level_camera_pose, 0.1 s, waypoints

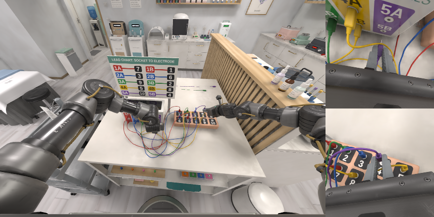R 325 593 575, -32 67 67, 90 0 43, 12. L -42 643 456, 4 84 55, 100 0 -8, 12. Base. Head 0 45. Camera 692, 0 71 71, 100 0 0
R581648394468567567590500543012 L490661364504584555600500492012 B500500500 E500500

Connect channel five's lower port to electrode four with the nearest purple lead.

R581651394468567567590500543000 L490661367504584554600500492000 E501500
